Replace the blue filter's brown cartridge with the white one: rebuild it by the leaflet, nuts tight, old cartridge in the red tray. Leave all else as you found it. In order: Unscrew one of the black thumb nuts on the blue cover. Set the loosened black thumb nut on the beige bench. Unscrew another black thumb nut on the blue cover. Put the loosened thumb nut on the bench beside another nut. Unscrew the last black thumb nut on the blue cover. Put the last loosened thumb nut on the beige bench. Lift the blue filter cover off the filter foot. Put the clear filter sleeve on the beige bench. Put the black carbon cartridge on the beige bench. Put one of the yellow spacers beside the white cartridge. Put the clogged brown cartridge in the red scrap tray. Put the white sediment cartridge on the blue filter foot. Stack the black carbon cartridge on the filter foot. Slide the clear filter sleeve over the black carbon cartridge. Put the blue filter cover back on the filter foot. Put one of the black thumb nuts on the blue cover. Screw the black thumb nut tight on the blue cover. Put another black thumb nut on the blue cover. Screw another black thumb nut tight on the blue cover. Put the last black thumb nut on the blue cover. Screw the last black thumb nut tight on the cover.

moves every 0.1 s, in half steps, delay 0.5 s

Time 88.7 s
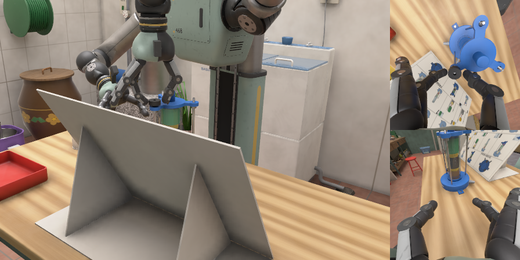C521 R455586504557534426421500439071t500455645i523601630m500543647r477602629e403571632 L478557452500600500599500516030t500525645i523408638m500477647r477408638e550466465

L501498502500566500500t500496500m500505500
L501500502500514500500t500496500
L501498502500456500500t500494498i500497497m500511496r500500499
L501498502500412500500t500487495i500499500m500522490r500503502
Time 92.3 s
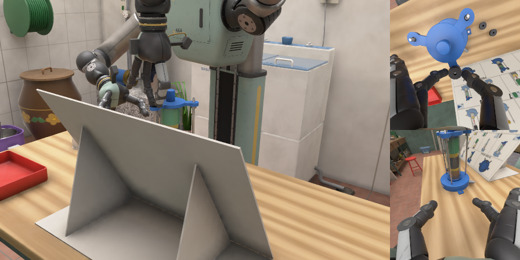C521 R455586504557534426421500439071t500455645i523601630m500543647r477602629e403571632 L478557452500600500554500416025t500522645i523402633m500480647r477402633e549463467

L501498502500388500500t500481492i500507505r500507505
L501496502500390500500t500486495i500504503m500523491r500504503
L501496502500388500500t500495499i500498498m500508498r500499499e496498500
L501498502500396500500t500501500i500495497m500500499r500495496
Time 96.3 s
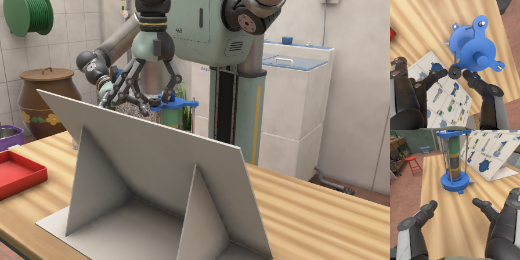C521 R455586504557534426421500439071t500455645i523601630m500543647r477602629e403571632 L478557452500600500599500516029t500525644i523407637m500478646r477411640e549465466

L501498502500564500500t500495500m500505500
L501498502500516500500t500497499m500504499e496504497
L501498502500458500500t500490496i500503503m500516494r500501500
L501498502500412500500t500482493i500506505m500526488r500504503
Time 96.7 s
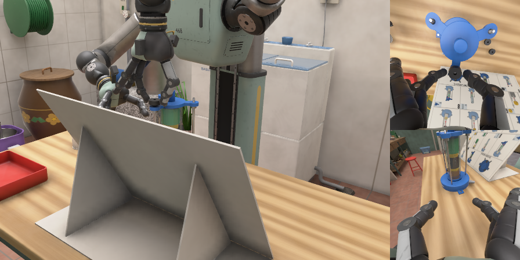C521 R455586504557534426421500439071t500455645i523601630m500543647r477602629e403571632 L478557452500600500578500437030t500525645i523399631m500477647r477403634e549462468

L501498502498392501500t500480492i500508506m500529486r500506505
L501498502498388501500t500480492i500507505m500529486r500506504
L502498503500388500500i500506505m500529486r500504503
L501498502500388500500i500507504r500503502
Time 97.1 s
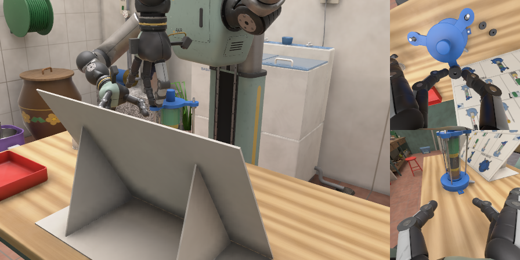C521 R455586504557534426421500439071t500455645i523601630m500543647r477602629e403571632 L478557452500600500554500416024t500522645i523397629m500480647r477399631e549462468

L501498502500388500500i500507504r500505503
L501498502500388500500t500485494i500504502m500523490r500503502
L501498502500390500500t500495499i500497499m500508498r500499499
L501498502500396500500t500501500i500497499m500500501r500496498
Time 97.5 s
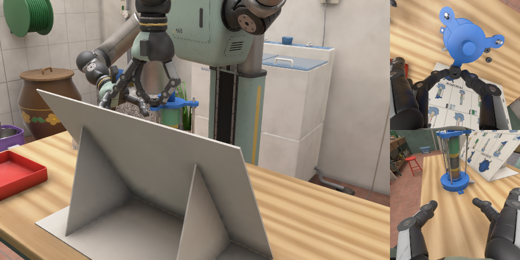C521 R455586504557534426421500439071t500455645i523601630m500543647r477602629e403571632 L478557452499600500598501479020t500520644i523405635m500482646r477408638e550465465

L501498502500434500500i500496497m500499500
L502498503500476500500t500500499
Lt500500499m500499499
Lt500502499i500498499m500498499
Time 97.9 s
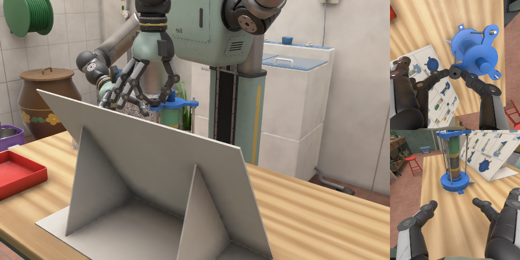C521 R455586504557534426421500439071t500455645i523601630m500543647r477602629e403571632 L478557452500600500582500558020t500520644i523412640m500482646r477412640e550468464

L501498502500508500500t500503500i500499500
L501498502500546500500m500498500
L499498503500588500500i500499499r500498498e493494504
L500498504500608500500i500495496r500494495
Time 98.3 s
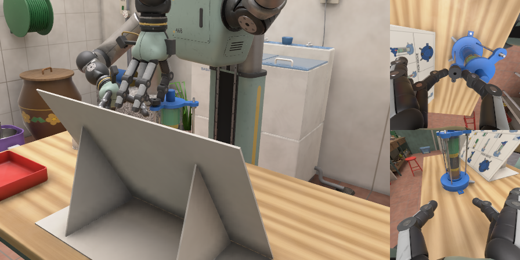C521 R455586504557534426421500439071t500455645i523601630m500543647r477602629e403571632 L478557452499600500553500585025t500522644i523408637m500479646r477408638e550469463

L501498502500610500500t500501501i500493494m500499501r500492493
L501498502500610500500m500499501r500492494
L501498502500610500500t500501501i500496496r500494495
L501498502500610500500m500499500e495488507
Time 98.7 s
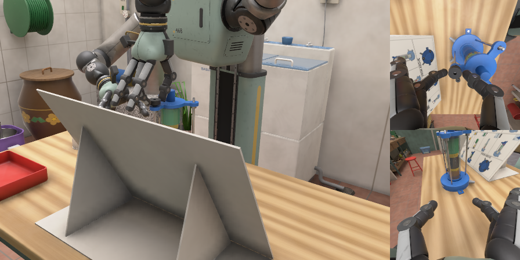C521 R455586504557534426421500439071t500455645i523601630m500543647r477602629e403571632 L478557452500600500571500570029t500524644i523406636m500478646r477408638e550468463

L501498502500610500500t500498500i500498498m500502500r500499499
L501498502500612500500t500495500m500505500
L501498502500604500500t500495500e496492505
L502498503500564500500t500495500m500505500
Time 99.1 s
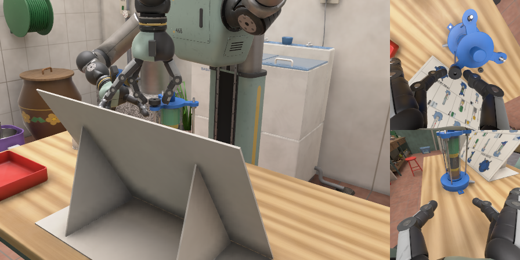C521 R455586504557534426421500439071t500455645i523601630m500543647r477602629e403571632 L478557452500600500600500495031t500525645i523400631m500476647r477400631e549465465

L501500502500516500500t500497499m500504499
L501498502500458500500t500490496i500503503m500516494r500501500
L501498502500412500500t500483493i500505504m500526488r500503503
L501498502498392501500t500481492i500506505m500528486r500506505
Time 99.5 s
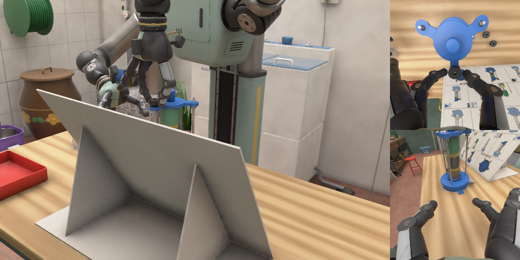C521 R455586504557534426421500439071t500455645i523601630m500543647r477602629e403571632 L478557452500600500564500423027t500523645i523398629m500479647r477400631e548462468

L501498502498390501500i500506505m500528487r500506505e501520486
L501496502500390500500t500481493i500506505r500506505
L501496502500388500500t500481492i500507505m500528487r500505504
L501498502500390500500i500507504
